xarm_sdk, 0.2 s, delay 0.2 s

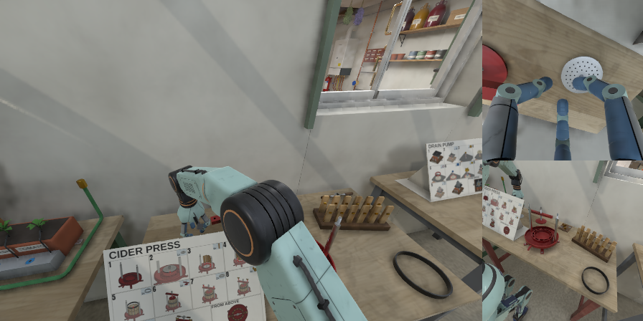R 529 293 119, 0 -1 -100, 12 99 0, 33, tips 0 -25 147, 21 12 146, -21 12 146. Base. Camera 66 194 693, 85 -16 -50, -18 -98 0
arm.set_servo_cartesian([528.7, 293.0, 119.4, -179.7, 0.3, 173.1])
arm.set_gripper_position(199)
arm.move_thumb(0.0, -24.9, 146.8)
arm.move_index(21.3, 12.5, 146.3)
arm.move_middle(-21.1, 12.3, 146.4)
base.move(0.0, 0.0, 0.0)

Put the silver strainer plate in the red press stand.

arm.set_servo_cartesian([532.0, 358.8, 70.6, -180.2, 0.8, 172.6])
arm.set_gripper_position(200)
arm.move_thumb(0.0, -25.2, 146.9)
arm.move_index(21.6, 12.7, 146.5)
arm.move_middle(-21.4, 12.5, 146.5)
